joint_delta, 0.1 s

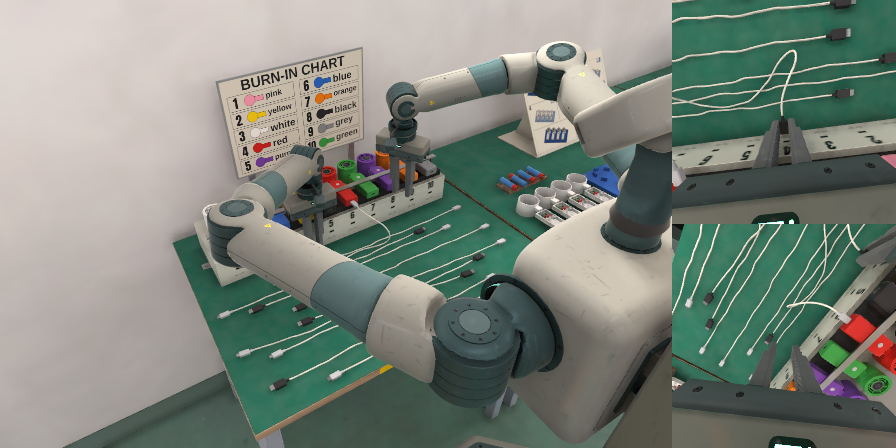R joints 107 19 -108 89 -78 82 -51, 655 -81 964, 5 -7 -100, 89 45 1, 28. L joints 90 27 -99 79 -88 81 -128, 703 168 852, -1 0 -100, -1 100 0, 16. Torso joints 649. Base. Camera -161 535 1657, 70 -35 -62, -49 -87 -5

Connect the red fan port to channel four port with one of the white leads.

R509515485517507507621500 L500499500497500500498484 B500500500
